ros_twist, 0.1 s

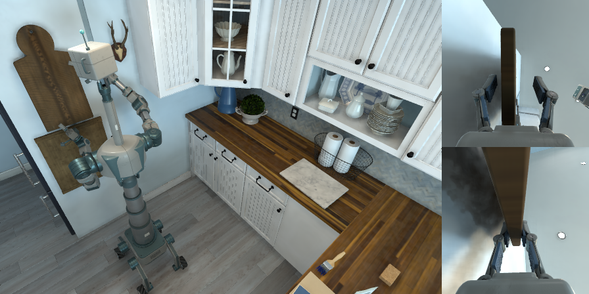R 587 -4 758, 10 87 48, -98 2 18, 20. L 518 199 409, 18 42 89, -98 -1 21, 70. Base. Camera -1284 355 1469, 57 -51 -64, -65 -76 3

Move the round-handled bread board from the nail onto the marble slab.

right_twist: {linear: {x: 0.000, y: 0.000, z: 0.000}, angular: {x: 0.00, y: 0.00, z: 0.00}}
right_gripper: {position: 0.000}
left_twist: {linear: {x: -0.002, y: -0.003, z: 0.003}, angular: {x: 0.00, y: 0.00, z: 0.00}}
left_gripper: {position: 0.030}
cmd_vel: {linear: {x: 0.000, y: 0.000}, angular: {z: 0.00}}
